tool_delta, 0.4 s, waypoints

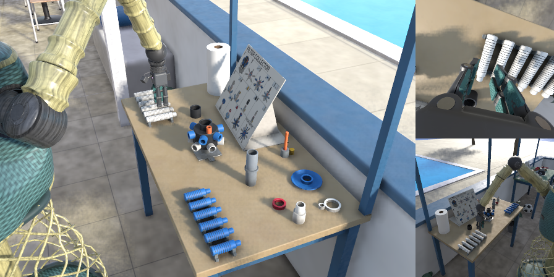R -224 862 1555, 0 100 0, -36 0 93, 34. Base. Camera 1775, -1 57 82, 100 2 0

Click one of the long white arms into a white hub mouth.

R501500584500500499500 B500500500
